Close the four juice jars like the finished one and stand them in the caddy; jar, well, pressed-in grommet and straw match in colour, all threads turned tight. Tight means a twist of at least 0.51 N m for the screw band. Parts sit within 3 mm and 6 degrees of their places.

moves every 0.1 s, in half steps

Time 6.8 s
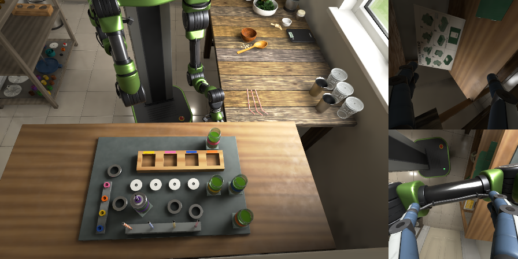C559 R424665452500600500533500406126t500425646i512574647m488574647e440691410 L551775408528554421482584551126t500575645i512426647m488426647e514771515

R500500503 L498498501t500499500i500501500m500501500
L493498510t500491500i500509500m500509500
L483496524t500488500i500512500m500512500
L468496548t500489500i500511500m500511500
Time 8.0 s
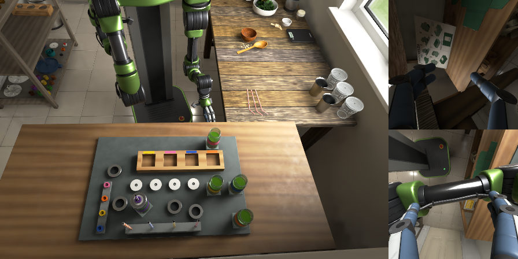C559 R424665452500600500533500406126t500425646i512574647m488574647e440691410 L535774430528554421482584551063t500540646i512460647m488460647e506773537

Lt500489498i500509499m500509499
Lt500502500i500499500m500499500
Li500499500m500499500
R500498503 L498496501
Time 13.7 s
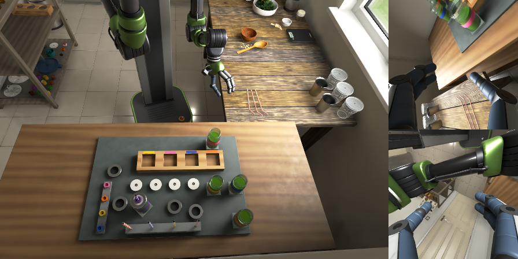C559 R430585436450578539524555420079t500451646i512547647m488547647e450634421 L543697422544559432445578532063t500541645i512460647m488460647e509695526

R546520433539478565500t500511500i500491500m500491500 L530506464496450532500
R550524432538476567500t500502500i500498500m500498500 L534504461498448531500
R553528433536474565500t500511498i500491499m500491499 L534502458498448531500
R556534433534470564500t500499500i500500499m500500499 L536500454500450532500
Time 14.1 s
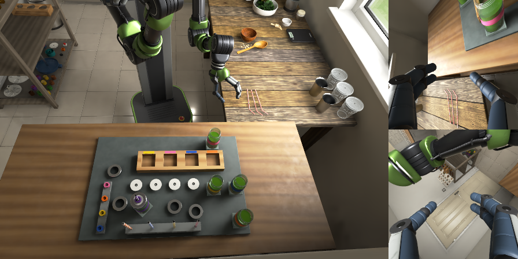C559 R439588424419539544505579440063t500460646i512540647m488540647e452648431 L550698415551567447424565509063t500541645i512460647m488460647e513693514

R557538432532468563500t500499500i500501500m500501500 L538500451500450532500
R560540433531464564500i500503500m500503500 L542496445500450532500
R563542433531462564500 L546494440499448530500
R564546432531458561500 L552490436499448530500
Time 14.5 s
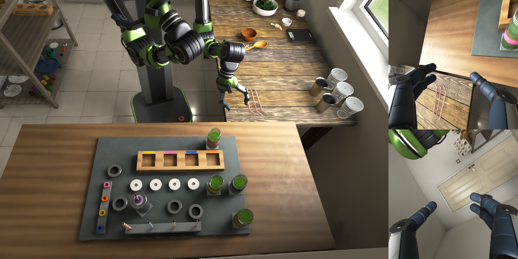C559 R448593413405501532485587454063t500459646i512540646m488540646e452660441 L556699406551577461415551487063t500541645i512460647m488460647e519688500

R566548431532456558500 L558488434500448527500
R571550430531454557500 L563488433500446527500
R575552429532452556500 L565488436499446526500
R578554427533450553500 L564488442497446527500
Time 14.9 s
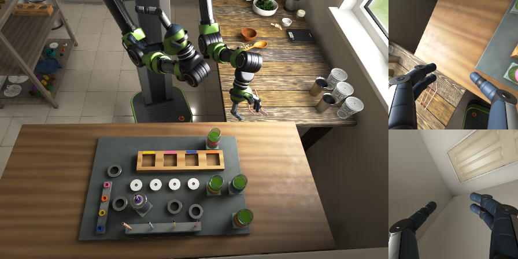C559 R463602397409458497462585465063t500459646i512540646m488540646e449669450 L569697393546586480417534455063t500541645i512460647m488460647e527680485

R581554425534448552500 L561490451497448527500
R584554425535446549500 L555492461497448527500
R587556423537444545500 L550496467497448527500
R590556423540444543500 L542498473495448528500
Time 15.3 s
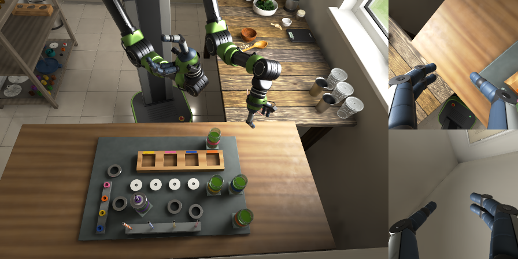C559 R479612382433438459447578467063t500459646i512540646m488540646e445676457 L579696385535593493432520429063t500541645i512460647m488460647e536670475

R594558421542444541500 L535500477495448528500
R595558423544444537500 L529500479495448528500
R597558423547444535500 L524500483496450530500
R598558428550444533500 L518498484495452531500
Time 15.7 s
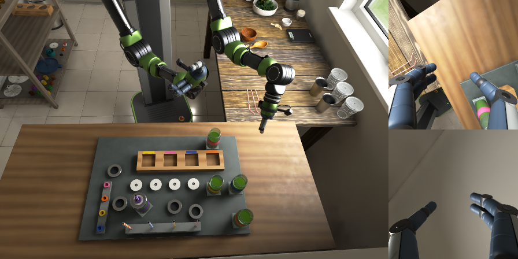C559 R495622369463440429441574468063t500459646i512540646m488540646e442679461 L585697382521598500453510412063t500541645i512460647m488460647e542663470

R599558432554446531500 L513498488495456528500
R597560440557448528500 L510498490495464523500
R598562448559450527500 L504498492496474518500
R593566458563454526500 L499498496498484511500
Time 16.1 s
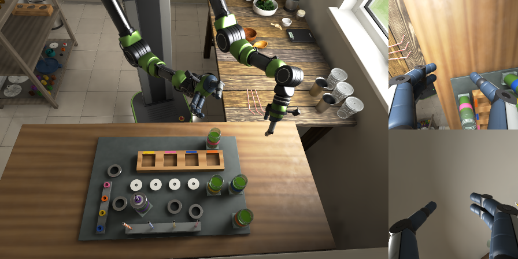C559 R518635355505469405436572473063t500459646i512540646m488540646e441680461 L587697379503600500478501402063t500541645i512460647m488460647e546659469

R590570468565456525500 L499496498499492506500
R574562479558464523500 L498496501
R547544491543476516500
R526530499530488511500
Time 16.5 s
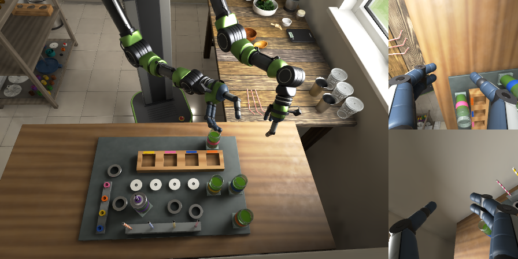C559 R532649350528505404431571484063t500459646i512540646m488540646e443678459 L587697378500600500481500402063t500541645i512460647m488460647e546658469

R520520503522492507500
R522518507519492506500
R522520507519490506500
R522522507519490509500
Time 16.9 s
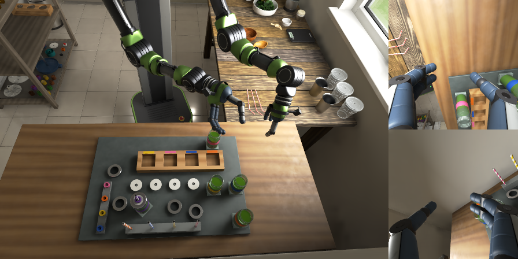C559 R536653350532519407429569490063t500459646i512540646m488540646e444676458 L587697378500600500481500402063t500541645i512460647m488460647e546658469

R527530510527488510500
R541552523543484516500
R552576539559482521500
R555590557570482526500
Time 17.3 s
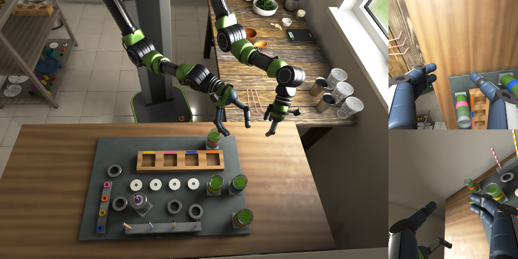C559 R544663354537543418423564499063t500459646i512540646m488540646e447674456 L587697378500600500481500402063t500541645i512460647m488460647e546658469

R551592574573484529500
R545592591575486533500
R537588604573488534500
R530582618573492537500
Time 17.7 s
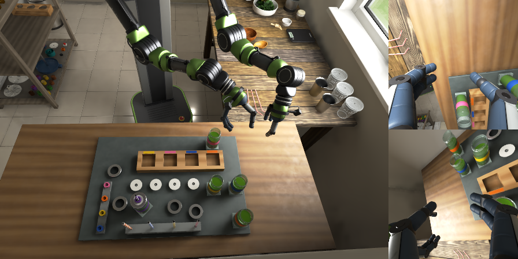C559 R553681369531581449412544517063t500459646i512540646m488540646e455667454 L587697378500600500481500402063t500541645i512460647m488460647e546658469

R520574628569494539500
R511564632565496540500
R504550623556498537500
R498536600544500530500
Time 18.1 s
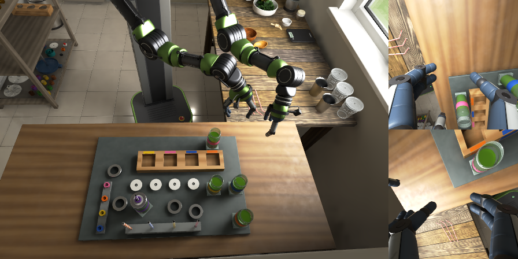C559 R555694393510599487404513526063t500459646i512540646m488540646e463660454 L587697378500600500481500402063t500541645i512460647m488460647e546659469

R496520570529500524500
R494508536
hold
hold
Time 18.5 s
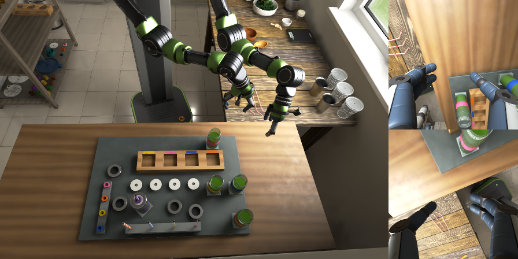C559 R555697402500600499404500527063t500459646i512540646m488540646e466657454 L587697378500600500481500402063t500541645i512460647m488460647e546659469

R497498502502500499500
hold
hold
hold
hold
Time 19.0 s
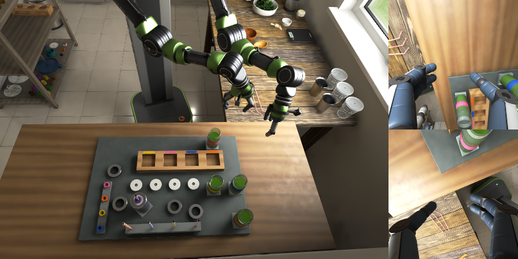C559 R555697402500600500404500527063t500459646i512540646m488540646e466657454 L587697378500600500481500402063t500541645i512460647m488460647e546658469

R496496501 L495496503
hold
L495496503
hold
R497498502
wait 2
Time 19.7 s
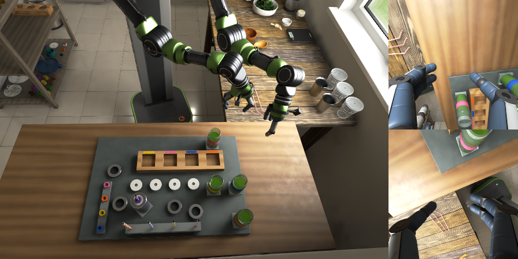C559 R554697402500600500404500527063t500459646i512540646m488540646e466657454 L587697379500600500481500402063t500541645i512460647m488460647e546659469

B503500498
B509501494
B518502488
B527503482
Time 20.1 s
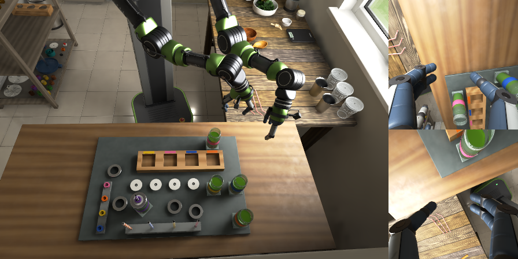C559 R553697395500600500404500529063t500459646i512540646m488540646e466657450 L585696372500600499479499402063t500541645i512460647m488460647e547659464

B534504476
B540504472
B544504469
B548504467
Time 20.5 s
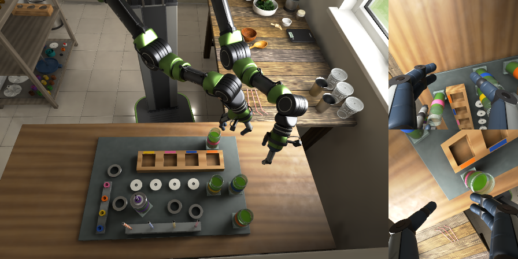C559 R548697369500600500407500538063t500459646i512540646m488540646e467657434 L578697343500600500470500404063t500541645i512460647m488460647e547658441

B549505466
B549505466
B548504467
B545504469
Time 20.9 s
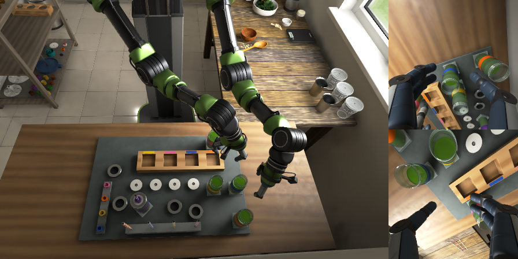C559 R540697341500600500412500547063t500459646i512540646m488540646e465657413 L567697312500600500461500408063t500541645i512460647m488460647e546659412

B541504472
B535504475
B528503480
B519502486
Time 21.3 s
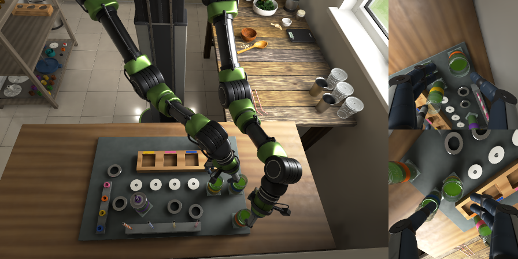C559 R532697322500600500415500553063t500459646i512540646m488540646e462657398 L557697291500600500455500411063t500541645i512460647m488460647e543659391

B511501492
hold
hold
hold
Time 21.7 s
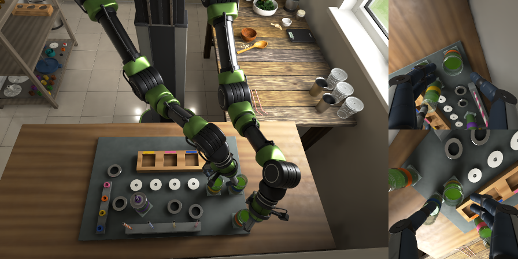C559 R531697320500600500415500553063t500459646i512540646m488540646e461657396 L556697289500600500454500411063t500541645i512460647m488460647e542659387

hold
hold
hold
hold
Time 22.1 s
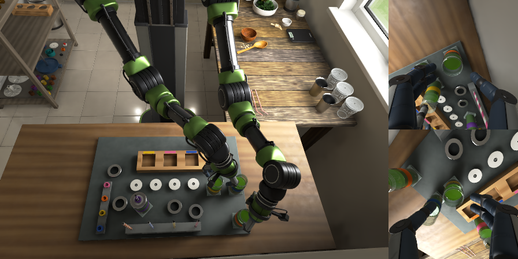C559 R531697320500600500415500553063t500459646i512540646m488540646e461657396 L556697288500600500454500411063t500541645i512460647m488460647e542659387

hold
hold
R496504505 L496504505
R495510503 L495510503
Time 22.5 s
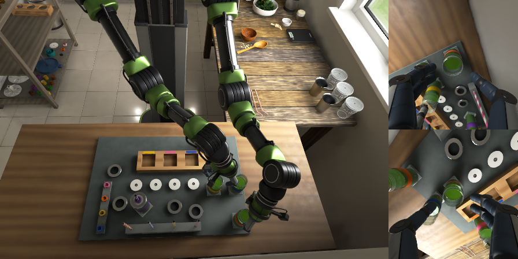C559 R531698320500600500415500553063t500459646i512540646m488540646e461657396 L556697289500600500454500411063t500541645i512460647m488460647e542659387

R494516502 L494516502
R494514502 L496514501
R495510503 L497512502
R498506504
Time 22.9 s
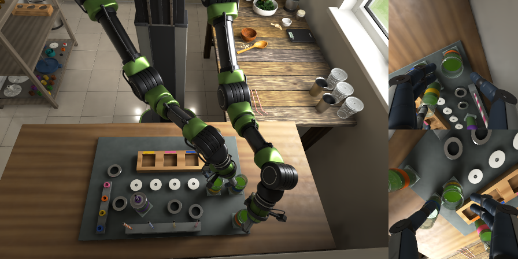C559 R530700320500600500415500553063t500459646i512540646m488540646e461658396 L555700289500600500454500411063t500541645i512460647m488460647e542660387

L498502504
hold
hold
hold
R500520503 L501518502
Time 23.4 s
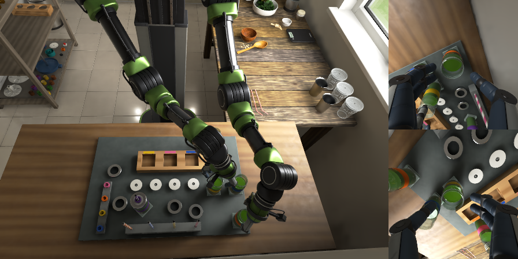C559 R531701320500600500415500553063t500459646i512540646m488540646e461658396 L555701289500600500454500411063t500541645i512460647m488460647e542660388

R501542502 L503540500502500499500
R502562503 L504562502
R501566502 L501566502
R500552503 L500552503
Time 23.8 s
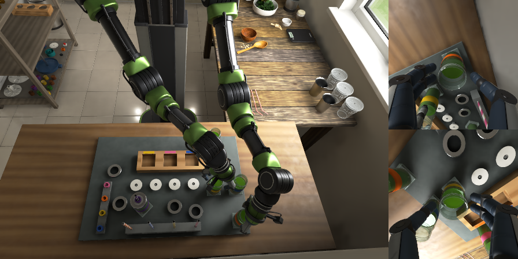C559 R531710320500600500415500553063t500459646i512540646m488540646e461658397 L556710289500600501454501411063t500541645i512460647m488460647e542660388

R497532502 L498530504
R497512502 L498510504
L498502504
hold
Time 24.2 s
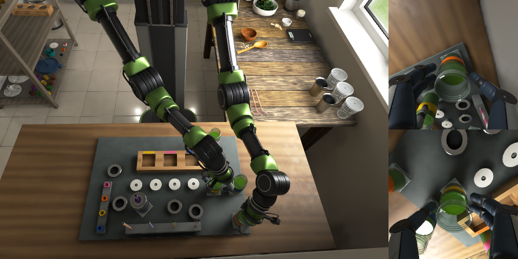C559 R531714320500600500415500553063t500459646i512540646m488540646e461659397 L556714289500600501454501411063t500541645i512460647m488460647e542660388

Rt500504500i500496500m500496500 Lt500496500i500504500m500504500
Rt500512500i500488500m500488500 Lt500488500i500512500m500512500
Rt500512500 Lt500488500i500512500m500512500
Rt500503499i500498500m500498500 Lt500497500i500502500m500502500
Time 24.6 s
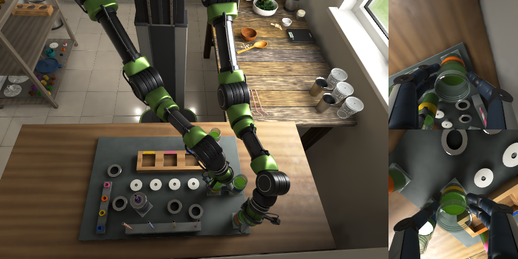C559 R531714320500600500415500553049t500466646i512533647m488533647e461659397 L556714289500600501454501411050t500534646i512467647m488467647e542660388

Rt500509498i500493499m500493499 Lt500490497i500507498m500507498
R498498504500502500500t500520494i500486497m500485497 L497498502t500480494i500514496m500515496
R498496504t500526492i500481495m500480495 L497494502t500474491i500520494m500520494
R496482505 L493482505i500519495m500520495
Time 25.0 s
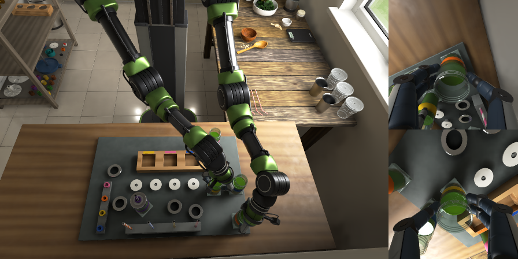C559 R531714320500600500416500554047t500468645i512532646m488533646e461659397 L556714289500600501454501411047t500532645i512468646m488467646e542660388

R489464508t500526492i500479495m500478495 L484466509t500474492i500521495m500522495
R464442516m500478494 L453454521t500475492
R435430526 L420450535m500522494
R405434538 L393456554
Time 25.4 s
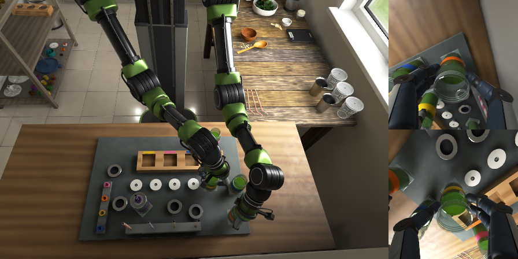C559 R527707322500600500416500554047t500468645i512532646m488532646e457664399 L550709291500600500454501411047t500531644i512468646m488467647e538665391

R388446546 L386464567
R378464550 L392472579
R376478549 L405476590
R377488551 L423478606
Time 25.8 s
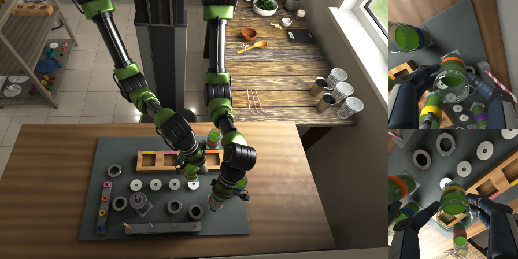C559 R503699331501600499416501554047t500468645i512532646m488532646e445676407 L529703306501600500454500411047t500531644i512468646m488467647e529675402

R375494552 L443480619
R374498551 L467484629
R374500551 L488488634
R374502551 L512492634
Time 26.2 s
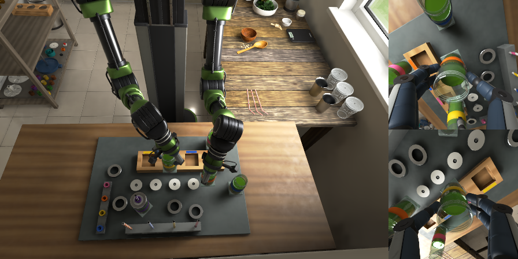C559 R481699340501600500416501554047t500468645i512532646m488532646e433685416 L523701329500600500454500411047t500531644i512468646m488467647e526686418

R378506550 L526496629
R395506543 L535498610
R416506533 L533500587
R442504522 L527502559
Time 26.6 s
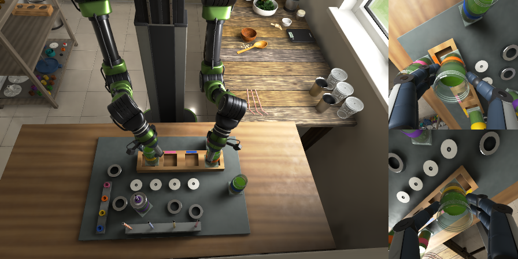C559 R463701347500600500416501554047t500468645i512532647m488532646e424690425 L529701348500600500454500411047t500531644i512468646m488467647e527692434

R463504514 L518502536
R481504508 L510502520
R491502504 L505502511
R495500503
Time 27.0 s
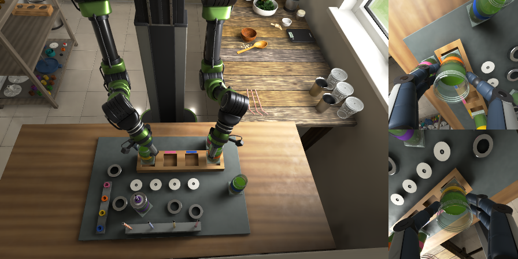C559 R460702348500600500416500554047t500468645i512532647m488532646e422691428 L531702351500600501454501411047t500531644i512468646m488467647e527693438

hold
hold
L500496503
hold
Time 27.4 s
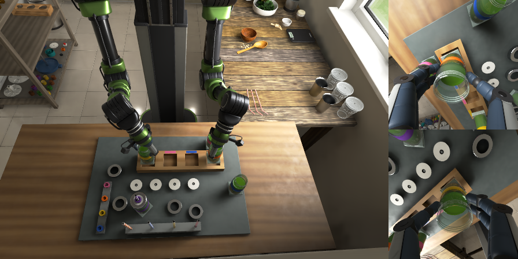C559 R460702348500600500416500554047t500468645i512532646m488532646e422691428 L531702351500600501454501411047t500531644i512468646m488467647e527693438

R500500503 L500498503
R498512501500498500500 L501510502
R498528501 L503526500
R498540501 L503538500
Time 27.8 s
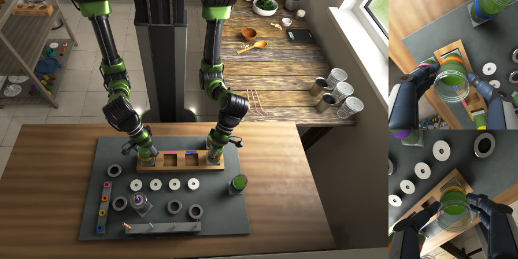C559 R460705348500600500415500553047t500468645i512532646m488532646e421691429 L531705351500600501454501411047t500531644i512468646m488467647e527693439

R500544503 L501542502
R500534503 L500532503
R500522503 L500520503
hold
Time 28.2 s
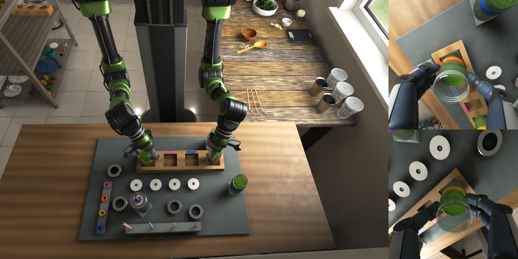C559 R460711348500600500415500553047t500468645i512532646m488532646e420692432 L531711351500600501454501411047t500531644i512468646m488467647e526694442

L498500501
hold
hold
R497504502t500513497i500489498m500489498 L500498503t500487497i500511498m500512498
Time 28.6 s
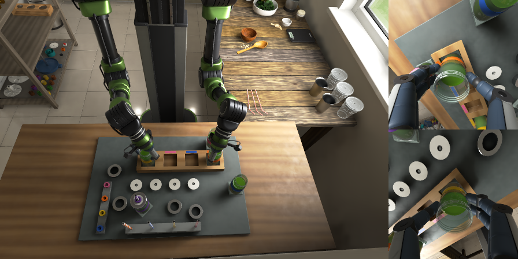C559 R460711348500600500415500553047t500468645i512532646m488532646e420692432 L531711351500600501454501411047t500532644i512468646m488467647e526694443

Rt500499500i500499500m500499500 Lt500499500i500501500m500501500
R497502502t500498500i500501500m500501500 L500496503t500501500i500499500m500498500
R498498501t500498500i500503500m500503500 L498494501m500499500
R498484501t500498500i500504500m500504500 L498478501t500501500i500498500m500498500
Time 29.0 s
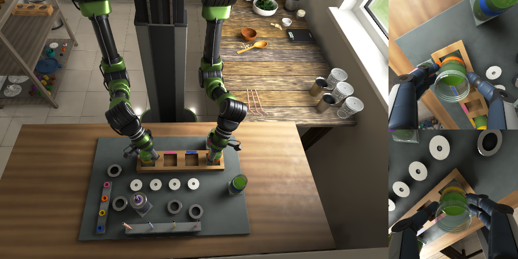C559 R460711348500600500415500553052t500465645i512533647m488534646e420692432 L531711351500600501454501411051t500534645i512466647m488466647e526694442

R500466503t500496500i500506500m500506500 L498458501t500502500i500497500m500497500
R500438503t500495500 L500432500t500507500i500493500m500494500
R497420500499498498500t500500501i500500501m500499500 L507418495500502500500t500507500i500494500
R490422480500494500500i500498500 L525426473500506500500t500505501i500496500
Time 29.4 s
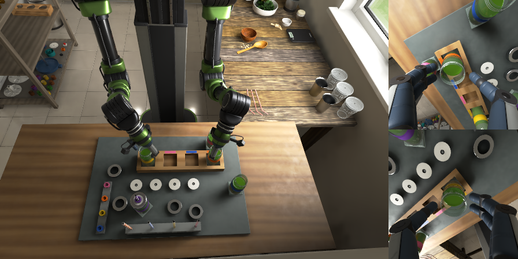C559 R460700348500600500415501553059t500462645i512537647m488538646e422691428 L532699350500600500453500412063t500540645i512461647m488461647e527692437

R481440457500492500500 L543448447500510500500
R472466427500486500500t500501500 L560474423500514500500
R464486408500484500500 L571492410500514500500
R462502402500482500500 L574504408498514501500
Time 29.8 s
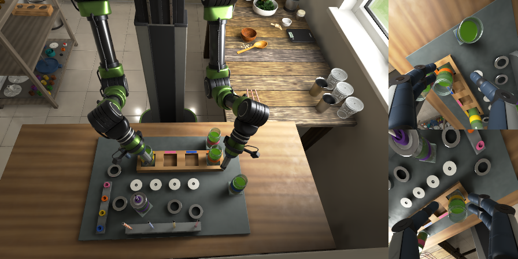C559 R456695337500600500412500547055t500464646i512536647m488536646e422686415 L541694338500600501447501415064t500541646i512460647m488460647e533687422

R462510409498482501500 L572510412498514501500
R471518432498486501500 L559512428497512500500
R481520457497492500500 L546512448497510500500
R490514480499496498500 L528512467
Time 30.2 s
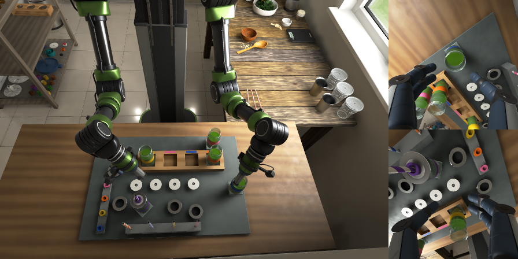C559 R450698322500600500408500538055t500464645i512536647m488536646e421681406 L553697323500600500440500420064t500541646i512460647m488460647e539681411

L516512481499504498500
L505510494
L502508499
R498500501
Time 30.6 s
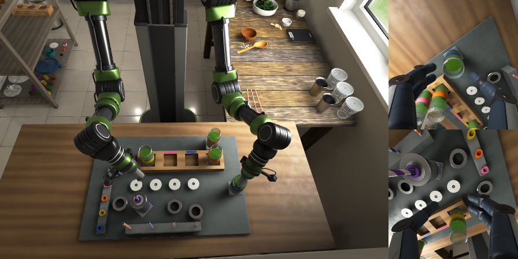C559 R450699322500600500407500538055t500464645i512536647m488536646e421681405 L555699321500600500439500421064t500541646i512460647m488460647e540680410

L498500501
hold
hold
hold
